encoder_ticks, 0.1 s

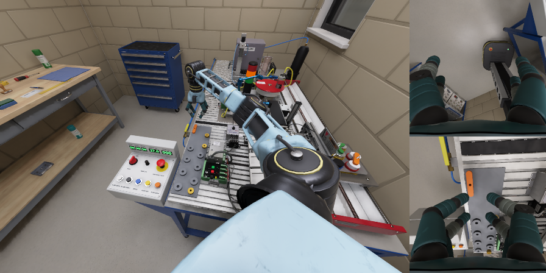R joints 66 49 -44 58 -118 104 -34, 554 -457 132, -2 2 -100, -84 -54 1, 26, tips 18 -21 130, 19 21 131, -19 21 131, -19 -21 131. L joints 115 73 -86 116 -70 111 -42, 379 301 304, 0 0 -100, 0 -100 0, 112, tips 19 66 131, 19 -66 131, -19 -66 131, -19 66 131. Torso joints 751. Base. Head -46 46. Camera 111 -58 572, 48 -50 -72, -72 -70 0
2796,2605,1549,2703,709,3231,1667,26,18,-21,130,19,21,131,-19,21,131,-19,-21,131,3361,2876,1064,3372,1251,3312,1565,112,19,66,131,19,-66,131,-19,-66,131,-19,66,131,751,0,0,2048,1527,2570

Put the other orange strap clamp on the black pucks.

2789,2545,1522,2614,680,3152,1638,26,18,-21,130,19,21,131,-19,21,131,-19,-20,131,3361,2877,1065,3373,1252,3313,1566,112,19,66,131,19,-66,131,-19,-66,131,-19,66,131,751,0,0,2048,1527,2569
